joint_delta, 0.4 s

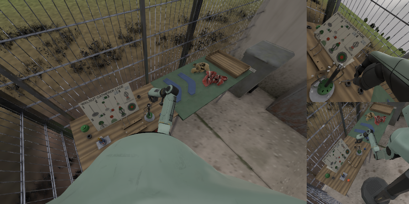R joints 21 20 84 41 -86 -65, 644 -56 189, 7 10 -99, 66 74 12, 0, tips 19 47 148, 23 64 150, 8 54 76, -14 52 67. Torso joints 831. Base. Camera 100 -8 979, 55 -6 -83, -10 -99 0

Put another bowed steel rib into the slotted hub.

R502444524487553506500t502513495i502487495m500499501r500500500 B500500500
